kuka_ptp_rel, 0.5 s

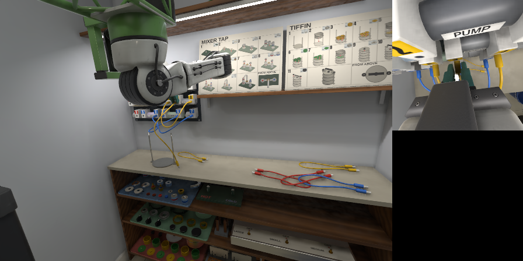R joints 26 98 -89 116 62 -87 92, 898 202 379, 58 0 -82, -1 -100 0, 19. Torso joints 462. Base. Camera -94 -295 476, 90 34 -26, 34 -94 -7

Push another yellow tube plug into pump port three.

PTP_REL {A1 1.62, A2 1.02, A3 2.61, A4 2.99, A5 2.29, A6 -1.98, A7 1.21}
GRIP(32.5)
